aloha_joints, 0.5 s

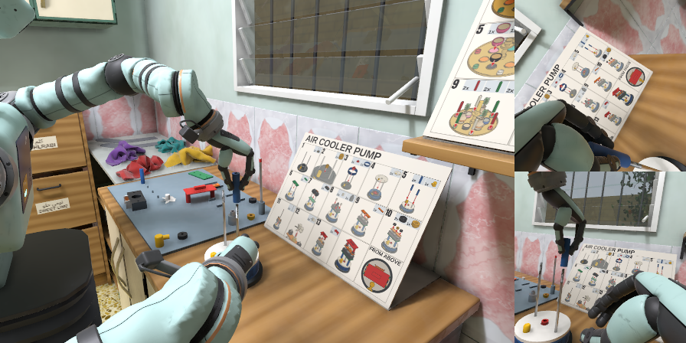R joints -19 64 25 117 141 -54 -3, 380 -344 163, 13 74 -66, 90 19 39, 12, tips 13 27 104, 18 52 106, 4 52 105. L joints 123 5 -83 68 106 -95 110, 459 -209 234, 0 6 -100, -99 16 1, 7, tips 13 -28 104, 18 -47 105, 4 -48 106. Torso joints 247. Base. Camera 203 -765 464, 45 83 -32, 88 -48 -1
[2.146, 0.085, -1.445, 1.189, 1.859, -1.655, 1.923, 0.09, 0.013, -0.028, 0.104, 0.018, -0.047, 0.105, 0.004, -0.048, 0.106, -0.323, 1.124, 0.443, 2.037, 2.453, -0.935, -0.055, 0.15, 0.013, 0.027, 0.104, 0.018, 0.052, 0.106, 0.004, 0.052, 0.105, 0.247, 0.000, 0.000, 0.000]

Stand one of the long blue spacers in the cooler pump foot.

[2.132, 0.068, -1.463, 1.184, 1.844, -1.651, 1.926, 0.00, 0.014, -0.039, 0.100, 0.017, -0.040, 0.103, 0.004, -0.043, 0.104, -0.324, 1.124, 0.443, 2.037, 2.453, -0.935, -0.055, 0.15, 0.012, 0.027, 0.104, 0.018, 0.051, 0.105, 0.004, 0.052, 0.105, 0.247, 0.000, 0.000, 0.000]
